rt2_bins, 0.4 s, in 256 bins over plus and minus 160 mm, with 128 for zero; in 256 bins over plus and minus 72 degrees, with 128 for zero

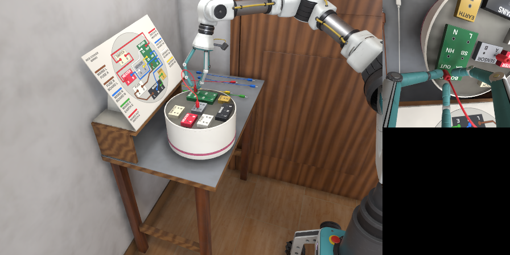R 717 -244 935, 13 31 -94, 33 88 34, 20, tips 0 -13 198, 15 9 198, -16 10 198. Base. Camera 351 764 1553, 29 -73 -61, -94 -32 -7

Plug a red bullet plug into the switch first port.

0 127 128 134 128 128 128 219 128 127 128 128 128 129 130 127 129 128 128 128
